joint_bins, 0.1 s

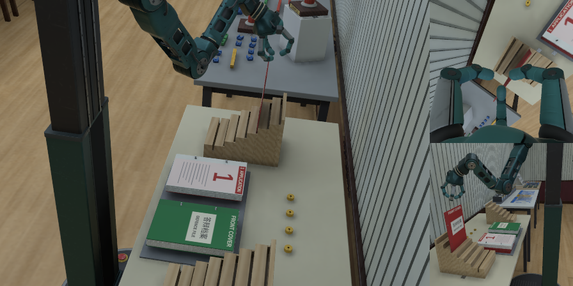R joints -61 31 102 -50 -92 -140, 430 367 1140, 35 -1 -94, -94 0 -35, 30, tips 0 -23 137, 21 12 137, -20 12 137. Torso joints 819. Base. Camera 445 -1264 1900, -10 82 -57, 99 16 6

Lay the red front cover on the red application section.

123 125 123 120 134 137 52 128 128 128 128 128 128 128 128 128 128 128 128 128
